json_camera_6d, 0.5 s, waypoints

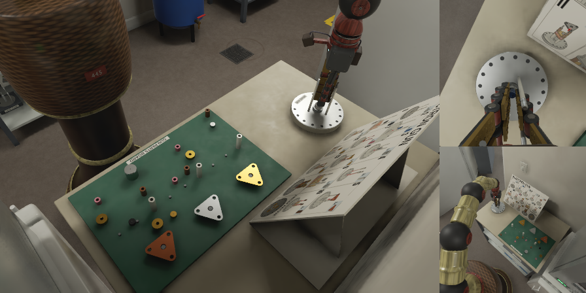R 282 -134 880, -3 62 78, -24 75 -61, 9. Base. Camera 666, 2 -63 -78
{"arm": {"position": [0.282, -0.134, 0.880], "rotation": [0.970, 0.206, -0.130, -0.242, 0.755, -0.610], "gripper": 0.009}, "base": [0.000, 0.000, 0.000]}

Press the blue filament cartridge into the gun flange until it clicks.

{"arm": {"position": [0.281, -0.133, 0.884], "rotation": [0.970, 0.206, -0.130, -0.242, 0.755, -0.610], "gripper": 0.000}, "base": [0.000, 0.000, 0.000]}
